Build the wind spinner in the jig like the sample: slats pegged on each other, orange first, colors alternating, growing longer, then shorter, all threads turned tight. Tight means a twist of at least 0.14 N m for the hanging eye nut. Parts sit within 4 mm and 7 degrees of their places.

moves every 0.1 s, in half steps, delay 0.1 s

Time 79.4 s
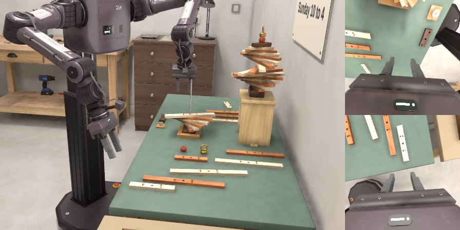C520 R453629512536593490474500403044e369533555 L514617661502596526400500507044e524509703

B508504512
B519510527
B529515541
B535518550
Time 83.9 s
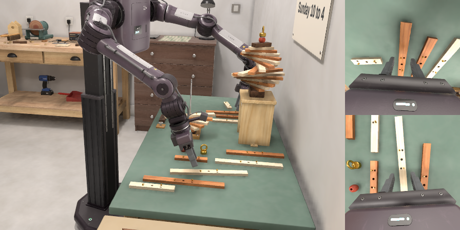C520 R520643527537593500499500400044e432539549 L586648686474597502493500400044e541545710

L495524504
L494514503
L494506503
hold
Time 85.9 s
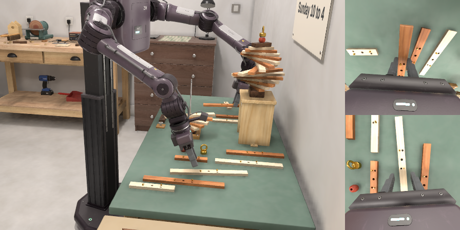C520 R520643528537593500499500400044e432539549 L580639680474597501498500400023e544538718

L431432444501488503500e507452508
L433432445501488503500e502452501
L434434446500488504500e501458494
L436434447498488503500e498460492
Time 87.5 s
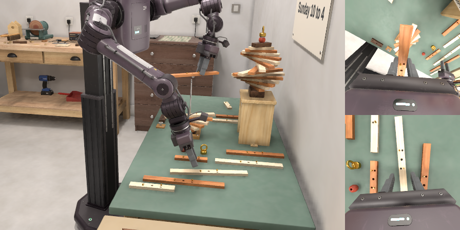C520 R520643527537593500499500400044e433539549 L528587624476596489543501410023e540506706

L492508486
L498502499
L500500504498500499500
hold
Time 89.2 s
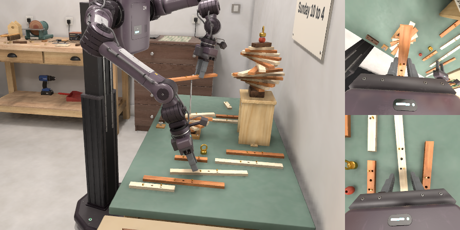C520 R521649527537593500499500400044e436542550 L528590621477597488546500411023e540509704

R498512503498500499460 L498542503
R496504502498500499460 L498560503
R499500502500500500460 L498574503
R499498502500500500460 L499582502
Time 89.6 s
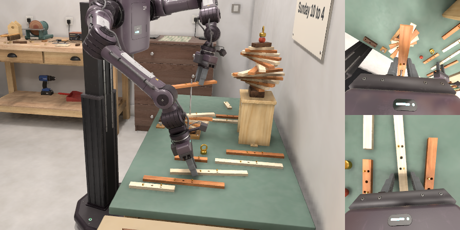C520 R520652528537593499499500400034e436543550 L528601621477597489546501411023e541516702

L499582502
L498574503
L498564503
L498550503
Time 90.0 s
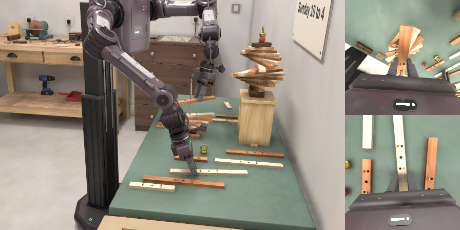C520 R520652527537593500499500400023e436543550 L528617621477597489546501411023e541523700

L500538504e496518486
L500524504e497510489
R499494502 L500514504e495506493
R499486502 L499510502
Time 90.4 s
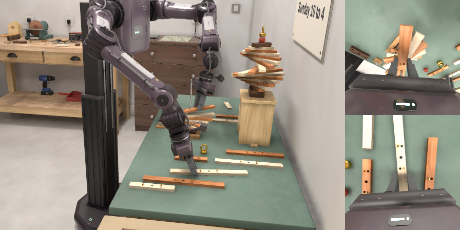C520 R520652527537593500499500400023e436543550 L528627621477597488546500411023e540528698

R498476503 L498508503500500500521
R498466503 L498506503
R498460503 L498504503
R501472503 L498502503
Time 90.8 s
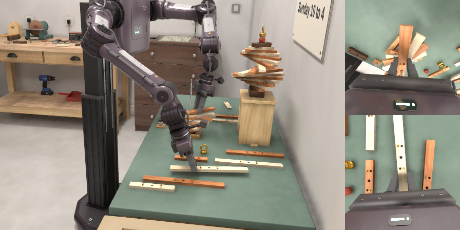C520 R520647527537593499499500400023e433540549 L528629621477597488546500411023e540529698

R500488504
hold
hold
hold
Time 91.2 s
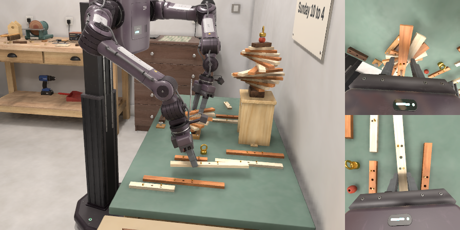C520 R520645527537593500499500400023e433540549 L528629621477597489546500411044e540529698

hold
R497482517500496500500 L499478509
R495466532500490500500 L502460520501502498500
R494448550500486500500 L509462549502510492500
R493436563500484500500 L518476577504516489500
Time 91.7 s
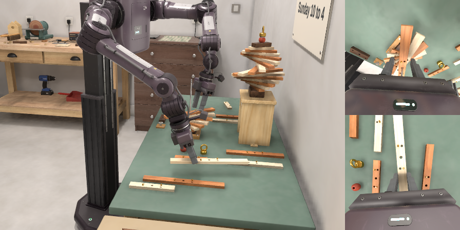C520 R520641530537593501503500400023e431538549 L529625623478597489546501411044e541526700

R495426573500480500500 L532498592504524489500
R493424579500478500500 L547516590504530489500
R492426581500478500500 L561532575504534489500e504488521
R491430583500476500500 L570542559503536488500
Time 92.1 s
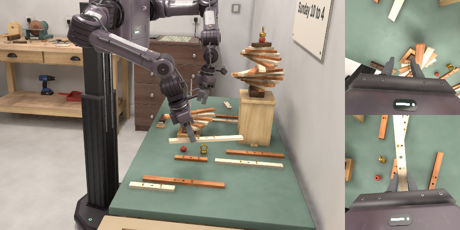C520 R518624548537593506519499402023e422531548 L537625643486599496526500404044e544520712

R492432586503476499500 L578548545503534488500
R491432587502476501500 L583552536501534487500
R490432589500476500500 L583548528500532488500e501530491
R491434592500474500500e510482499 L575542523500528488500e500536493
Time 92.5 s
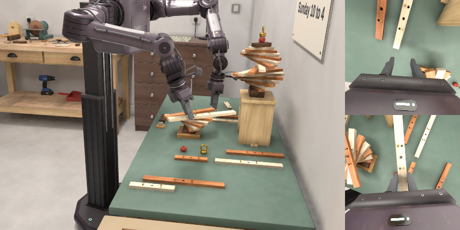C520 R516609566535593513536499407023e419528548 L555636652495600500500500400044e544524712

R492436594503474499500e515482497 L556534519499522490500e500532496
R492438594503476499500e524484498 L539526513499514495500e501532498
R491442596500474500500e532486497 L518514508
R492446594500474500500e539482500
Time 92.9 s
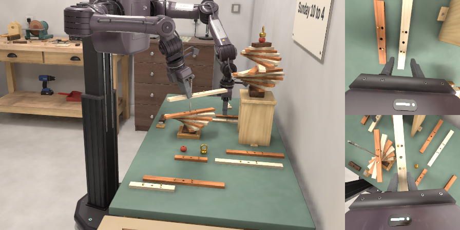C520 R514595586532592520553500416023e423525548 L566643655499600500486500401044e544530712

R490454589502474501500 L499498502
R489464579500476500500 L499498502
R492484562500480500500
R493500544500486500500
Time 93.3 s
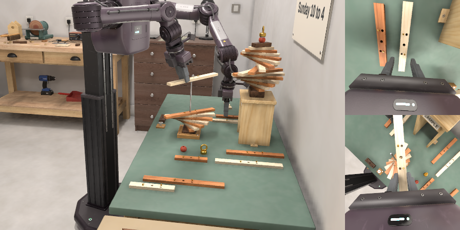C520 R512587602528593525567500426023e429522548 L567643655500600500486500401044e544530712

R495504525
R498502508500498500500
hold
hold
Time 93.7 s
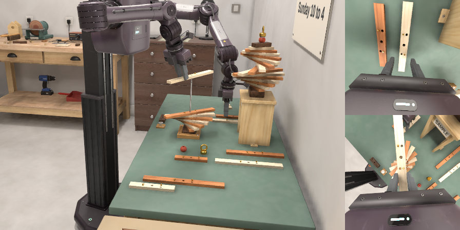C520 R511588608526593527572500431023e432522548 L566643655500600500486500401044e544530712

R499502502
R500506500
R500510500
R499516502
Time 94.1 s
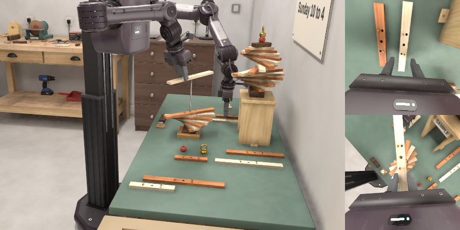C520 R511588608526593527572500431023e432522548 L566643655500600500486500401044e544530712

R498532503
R498552503
R498576503
R499590502
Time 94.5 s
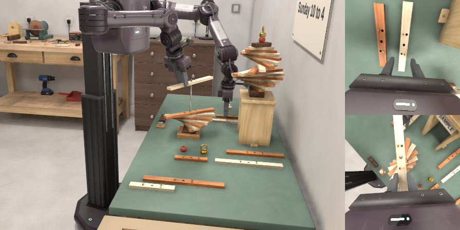C520 R511596608526593527572500431023e433525548 L566643655500600500486500401044e544530712

R497590501
R497582501e514526504
R498566503e519516504
R498548503e514516504
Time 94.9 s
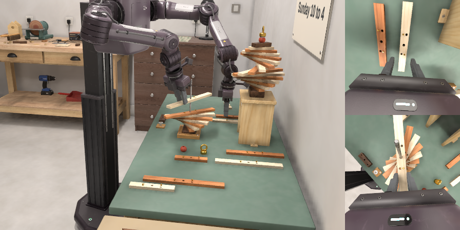C520 R511616608526593527572500431023e434532548 L567643655500600500486500401044e544530712

R499528502
R499516502
R499512502
R498508503500500500521
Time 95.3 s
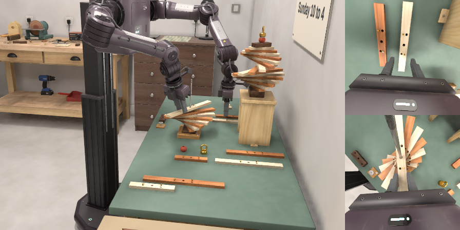C520 R511624608526593527572500431023e436534549 L566643655500600500486500401044e544529712

R498506503
R499504502
hold
hold
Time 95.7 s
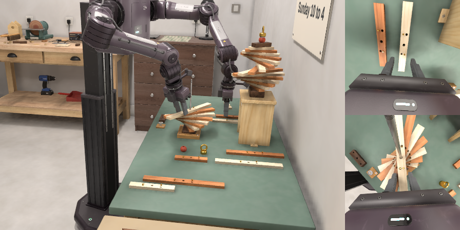C520 R511626608526593527572500431044e436535549 L566643655500600500486500401044e544529712

hold
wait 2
R500480496500504500500
R504464481500508500500
R513468454500516500500
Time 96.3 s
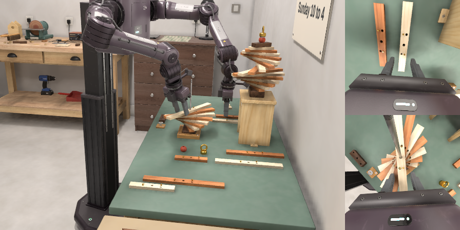C520 R512623607527593526571500429044e434533548 L567643655500600500486500401044e544529712

R518484425499524502500
R517500403499530502500
R509512392499534502500
R493518392498532503500
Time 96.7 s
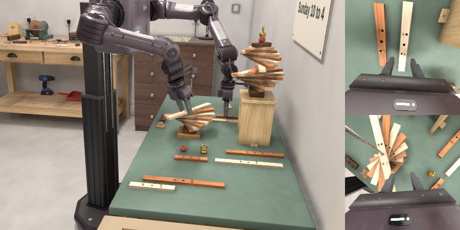C520 R516621589530593521556500417044e428532548 L567643655500600500486500401044e544529712

R482518395496530502500
R477522396496530502500
R477526396497530505500
R477526396497530505500e496498500
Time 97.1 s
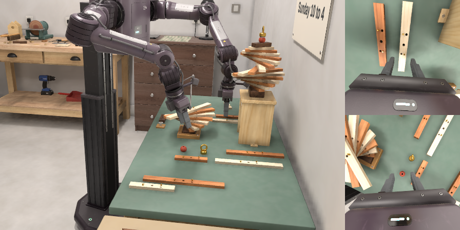C520 R513625568532594513537500407044e422532548 L566643655500600500486500401044e544529712

R478528399498530503500e503498499
R476528398498530503500
R473528399499530506500
R473526399500528504500
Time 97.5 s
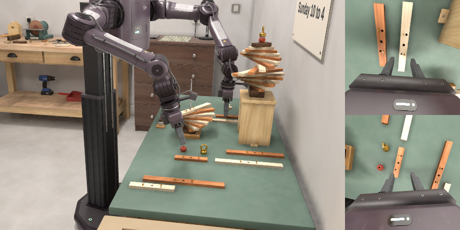C520 R508632544530595505515500401044e420532548 L567643655500600500486500401044e544529712

R472526401498528503500
R471526410498526503500
R478524422500522504500
R484522440499516502500
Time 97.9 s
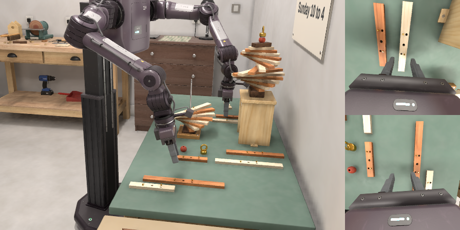C520 R502639520527596498492500400044e424535548 L566643655500600500486500401044e544529712

R488518461499510502500
R490508481
hold
hold
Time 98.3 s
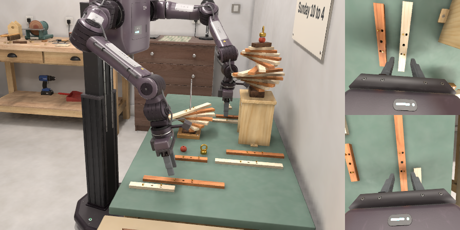C520 R500643512525597497485500401044e426537548 L567643655500600500486500401044e544529712

hold
R499514502
R499530502
R500536504
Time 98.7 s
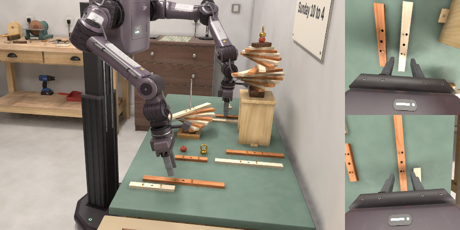C520 R500645512525597496485500401044e428538549 L566643655500600500486500401044e544529712

R500532504
R498524503
R498512503498500499460
R498504503498500499460
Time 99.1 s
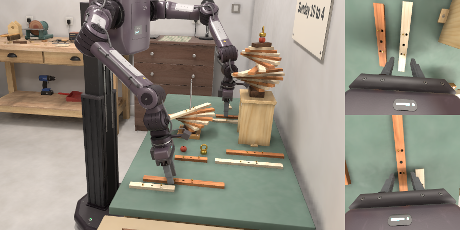C520 R500652512525597496485500401044e430541549 L566643655500600500486500401044e544529712

R498498503500500500460
hold
R499498502500500500466
R499498502
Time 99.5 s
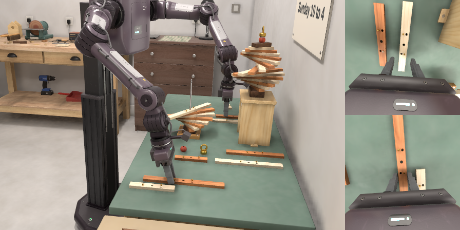C520 R500652512525597496485500401024e430541549 L566643655500600500486500401044e544529712

R498494503
R500480507500502500500
R506460513500506500500
R520446530500514500500
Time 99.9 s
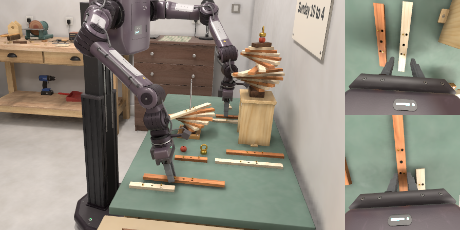C520 R501648513525597496483500401023e428539549 L566643655500600500486500401044e544529712

R529440549500524500500
R539440564500532500500
R543444573500538500500e513486498
R544448579500540500500e526488499
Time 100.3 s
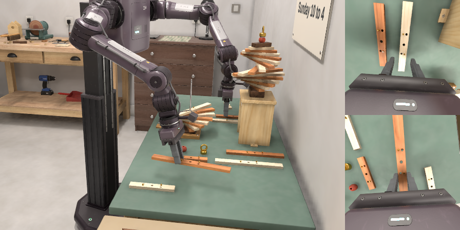C520 R508637524524597491464500407023e426536548 L566643655500600500486500401044e544529712

R543450581500540500500
R539448580500540500500
R538446582500540500500
R534446582500540500500
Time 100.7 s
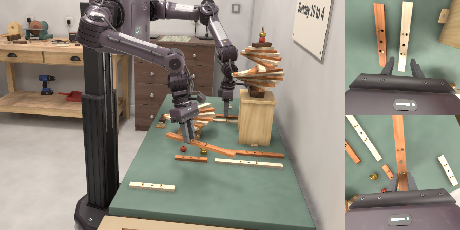C520 R517626541521596484438500422023e431534548 L567643655500600500486500401044e544530712

R530446584500542500500
R529446586502542501500e579482516
R527448589502542501500e586462520
R523448587500542500500e591448527
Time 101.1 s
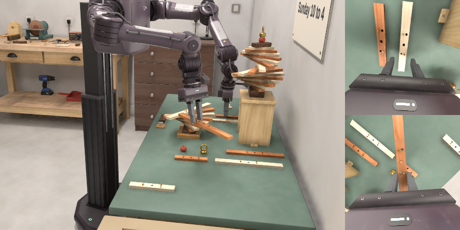C520 R524613562514597478415500448023e448530551 L567643655500600500486500401044e544530712

R521448588500542500500e587436537
R518446589502542501500e587436546
R517446591502542501500e582434554
R517448591500544500500e578426566
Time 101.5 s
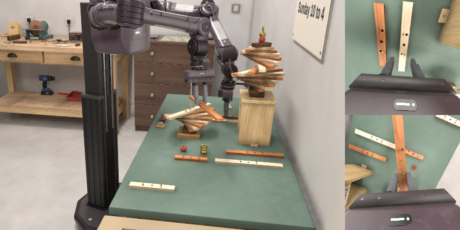C520 R529602581506597475403500477023e465515561 L567643655500600500486500401044e544529712

R512448590500544500500e569428572
R507448592500542500500e558434575
R500454595502542501500e550442577
R491460596502542501500e540446579
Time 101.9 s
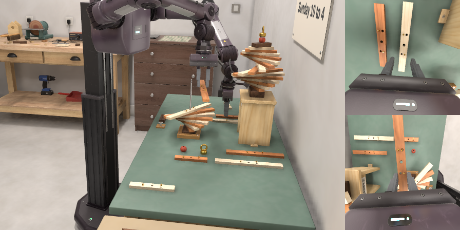C520 R531592599499597474400500506023e475503573 L567643656500600500486500401044e544529712

R483466597500542500500e531448578
R478478589500540500500e523458571
R475488578500534500500e519470559
R478502559500522500500e513482545
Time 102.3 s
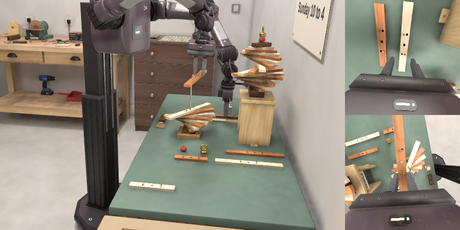C520 R526586621490596476408500538023e482490592 L567643656500600500486500401044e544529712

R483514537500514500500e511492532
R490512517e506498517
hold
hold
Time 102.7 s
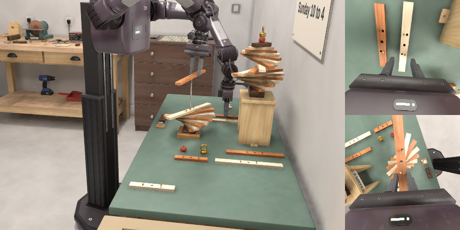C520 R524588626488596476410500544023e483488596 L567643656500600500486500401044e544530712

hold
hold
hold
R497500498
R495500497
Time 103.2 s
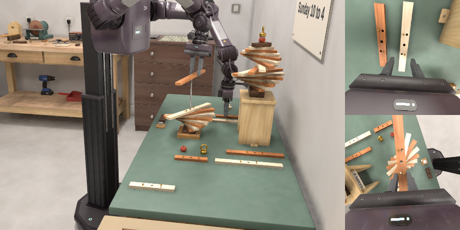C520 R524588626489596476410500544023e483488596 L567643656500600500486500401044e544530712

hold
hold
hold
R497502501
R498506499e502496508
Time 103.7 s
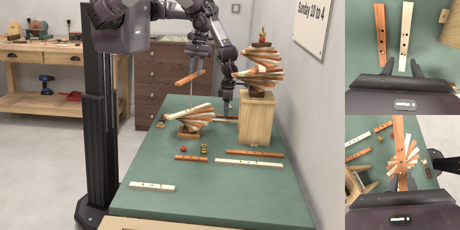C520 R524588626488596476410500544023e483488596 L567643656500600500486500401044e544530712

R498510499e502494513
R498514499e505498512
R497530501e512512507
R497550501e520528502
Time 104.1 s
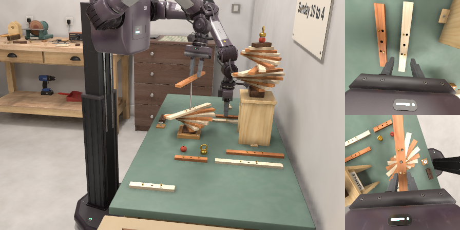C520 R524591626488596476410500544023e484488598 L567643656500600500486500401044e544529712

R497572498
R498584499
R497584501
R496576502
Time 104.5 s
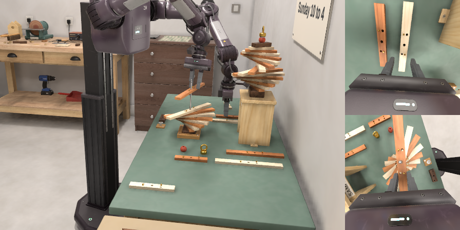C520 R524605626488596476410500544023e489496599 L567643656500600500486500401044e544529712

R496558500
R496542500
R496528500
R497518501
